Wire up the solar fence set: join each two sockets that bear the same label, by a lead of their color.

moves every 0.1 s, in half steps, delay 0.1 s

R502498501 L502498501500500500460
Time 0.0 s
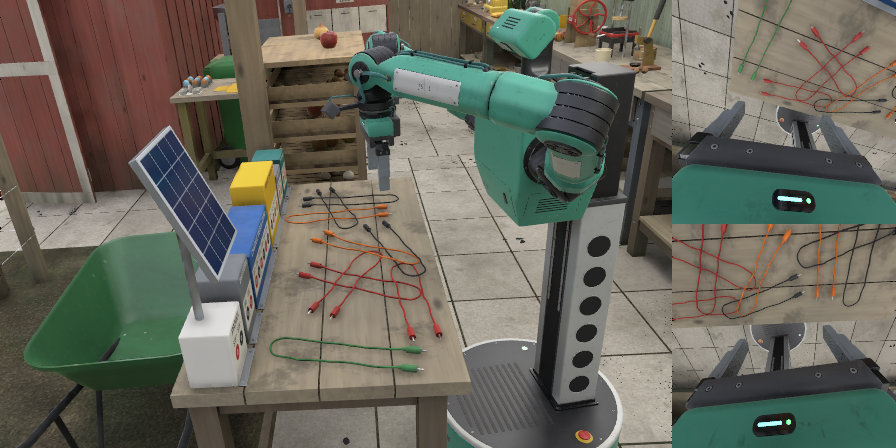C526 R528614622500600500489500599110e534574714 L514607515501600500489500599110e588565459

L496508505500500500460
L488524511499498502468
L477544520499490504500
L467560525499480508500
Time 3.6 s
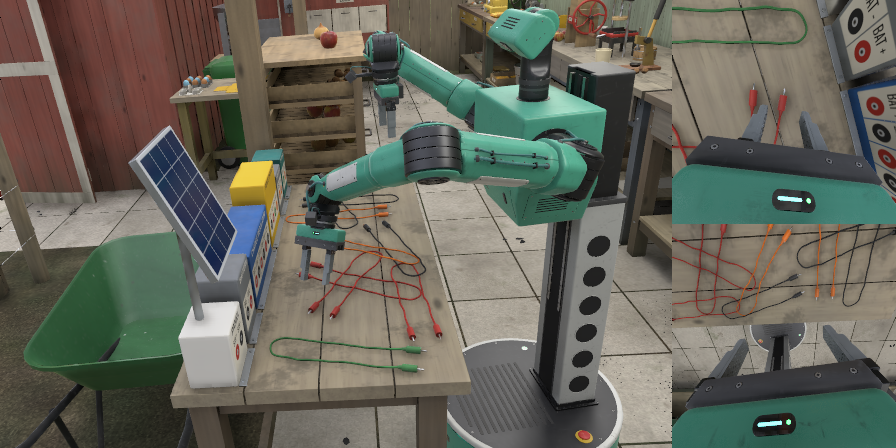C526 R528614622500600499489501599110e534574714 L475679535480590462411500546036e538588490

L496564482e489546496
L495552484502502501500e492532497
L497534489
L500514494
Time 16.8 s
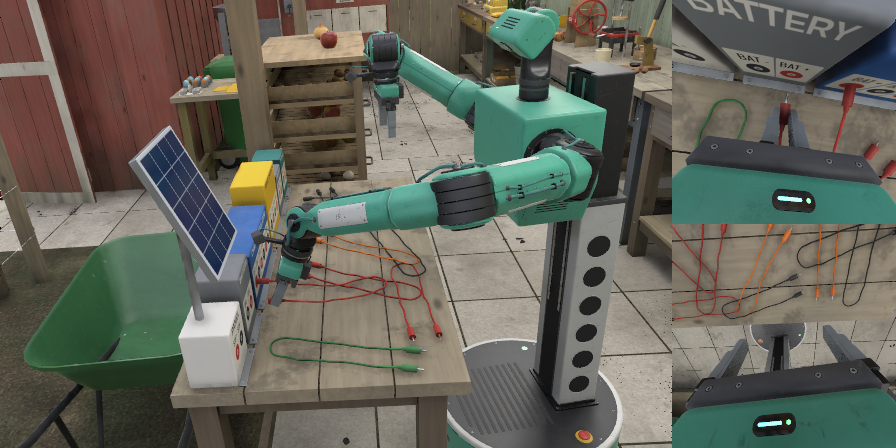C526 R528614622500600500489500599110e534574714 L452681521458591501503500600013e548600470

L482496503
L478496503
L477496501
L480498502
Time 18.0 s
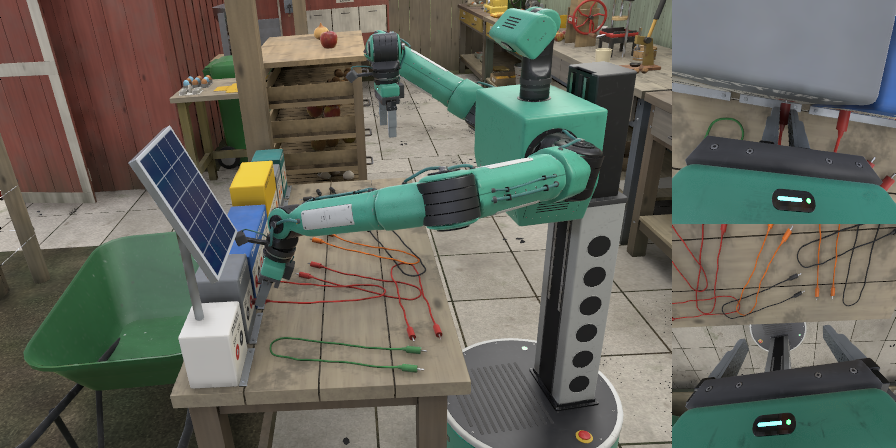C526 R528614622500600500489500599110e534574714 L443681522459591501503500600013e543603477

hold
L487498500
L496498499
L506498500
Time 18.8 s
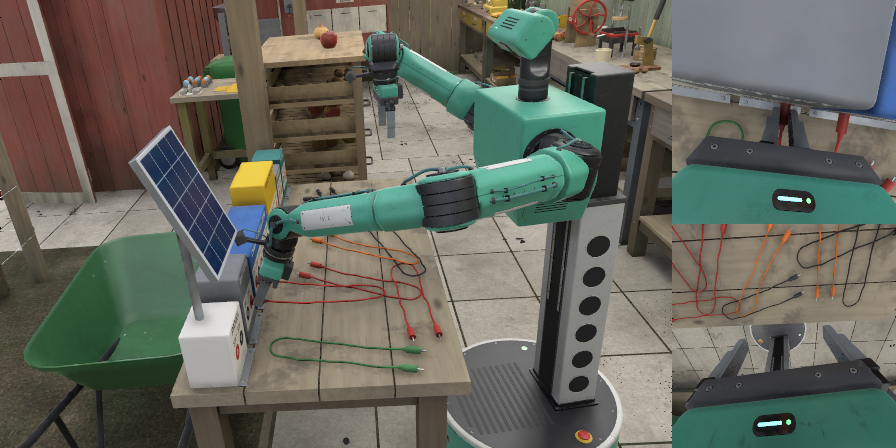C526 R527614622501600500489500599110e534574714 L442681522458591501503500600013e543603476

L504496501
L504496501500500500500
hold
hold
L504496499500500500517
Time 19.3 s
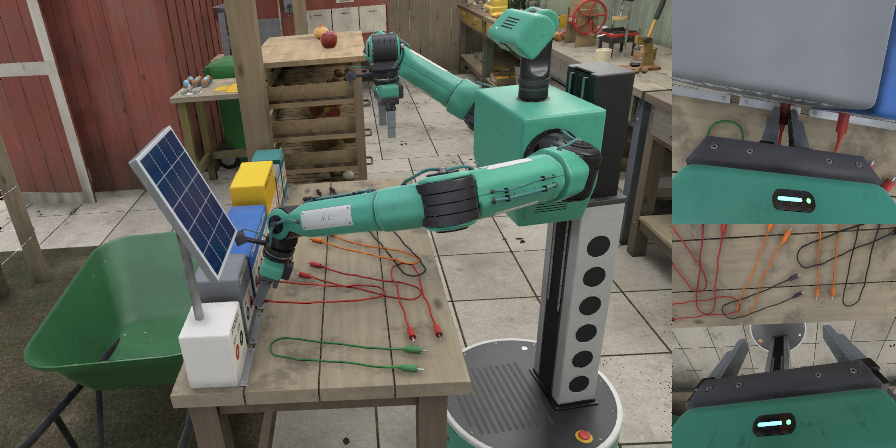C526 R528614622501600500489500599110e534574714 L442681522458591501503500600013e543603476

hold
hold
hold
L504498501
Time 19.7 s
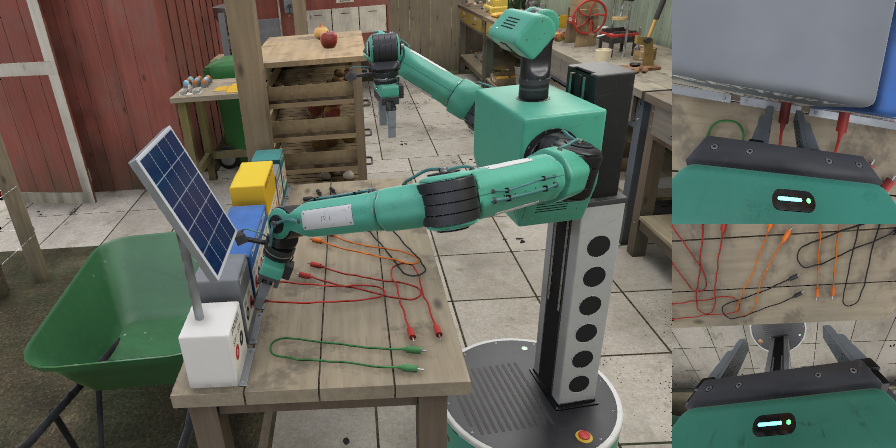C526 R528614622500600500489500599110e534574714 L443681522458591501503500600030e543603476

L511488504
L525472508502500501500
L541464530502504501500
L553468557500512500536
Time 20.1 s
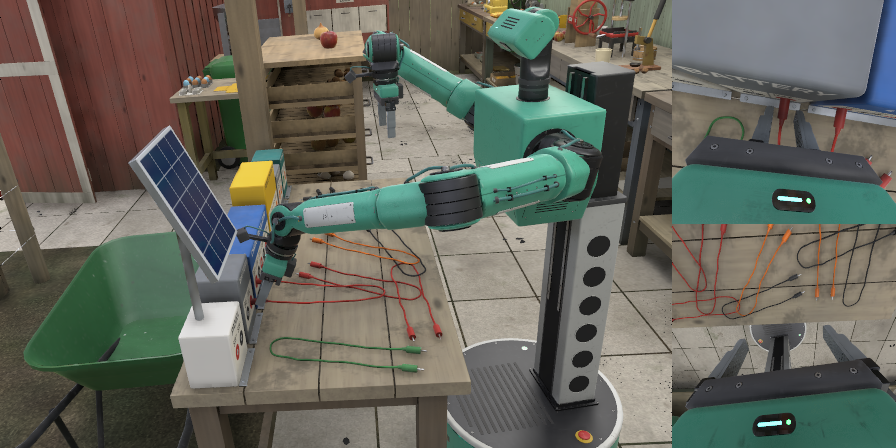C526 R527614622501600500489501599110e534574714 L445678522458591501502500600030e545602474

L558480578498520499500e501482504
L559490589501530498500e497482509
L559496595501534498500e492492512
L560498598500536500500e489498515
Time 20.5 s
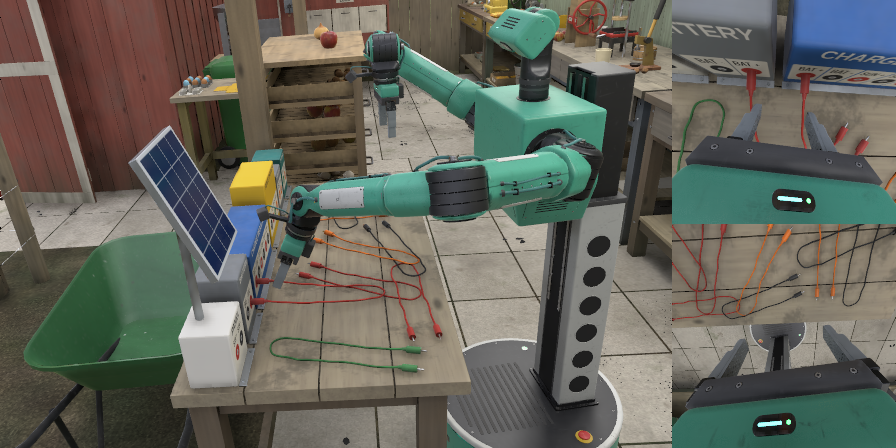C526 R528614622501600500489500599110e534574714 L456674538458591507517500599066e546597474

L559502597500534500500e486500518
L555506594500534500500e482500523
L541512579500526500500
L527518559500514500500
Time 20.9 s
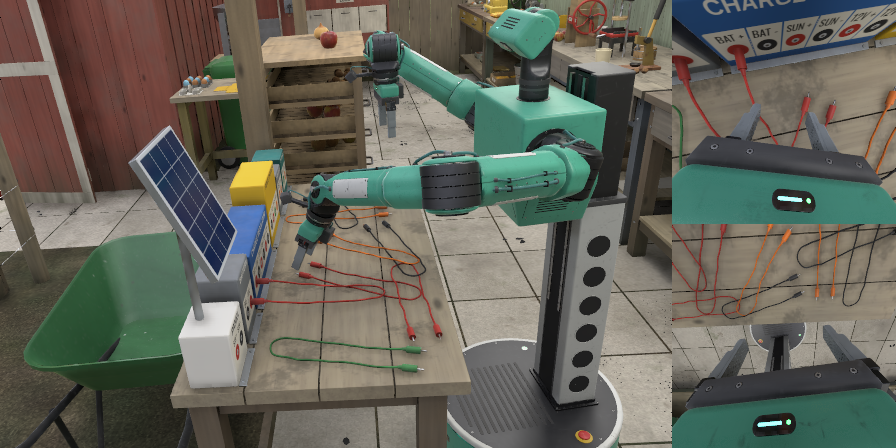C526 R528614622501600500489500599110e534574714 L468674558461591517541500591066e544596477

L512520535
L501518515501502498500
L499510502
hold
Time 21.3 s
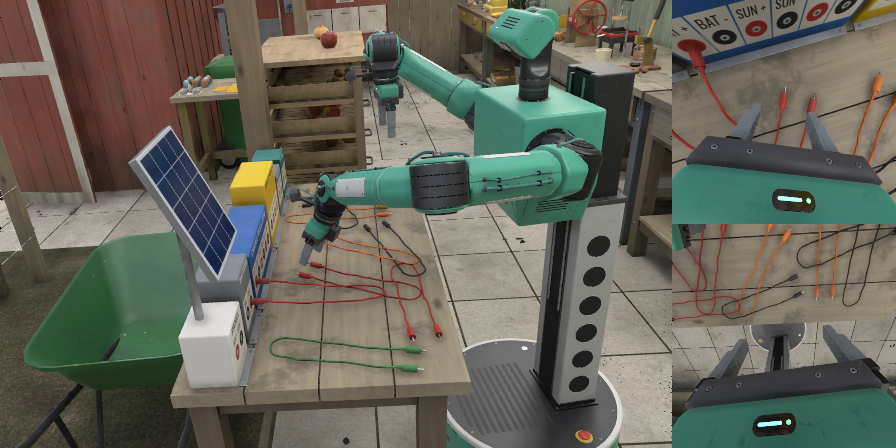C526 R528614622501600500489501599110e534574714 L471679567463591520547500588066e540598482

hold
hold
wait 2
L500498500
hold
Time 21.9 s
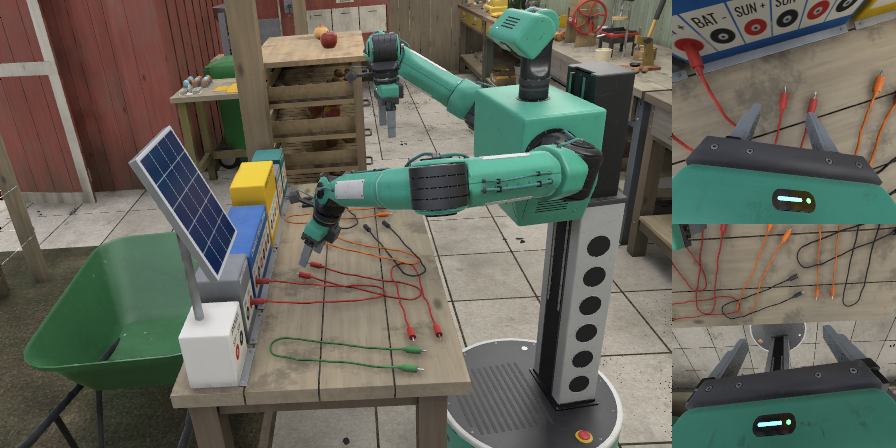C526 R528614622501600500489501599110e534574714 L471679567463591520547500588066e540599482

hold
L497518503499500502460
L492538506
L489554509
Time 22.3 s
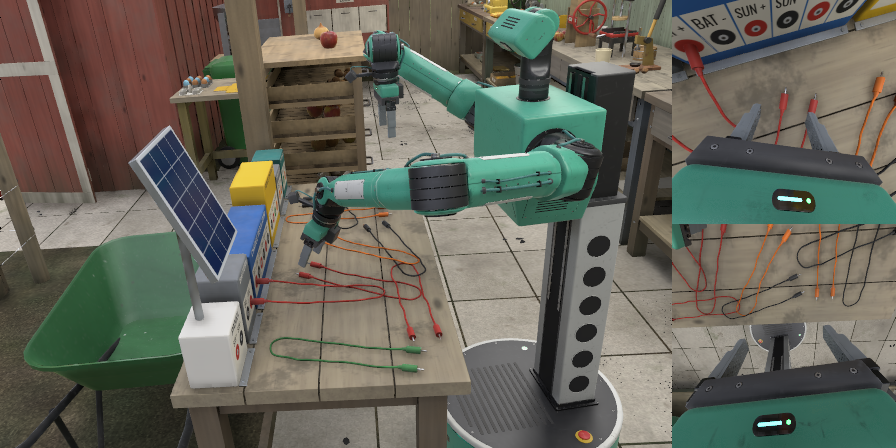C526 R528614622500600500489501599110e534574714 L470680567463591520547500588056e539599482

L484558510e479532525
L487548508
L489530507
L497514503
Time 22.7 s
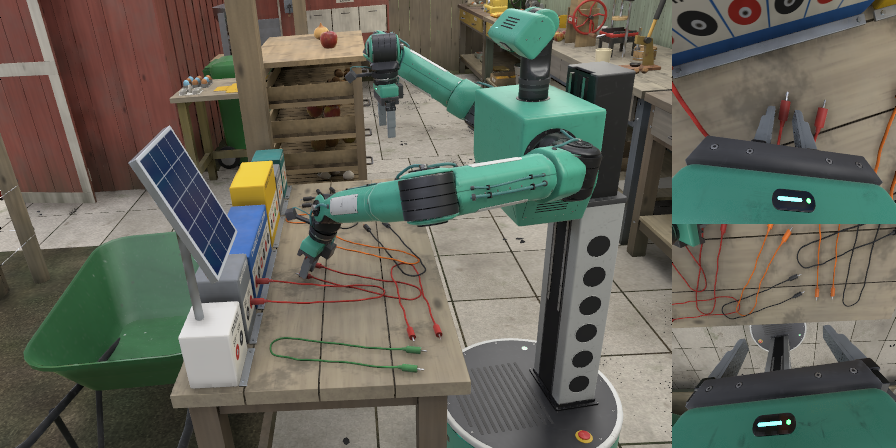C526 R527614622501600500489501599110e534574714 L467692569463591520547500588026e536606486

hold
hold
L502498501500500500474
hold
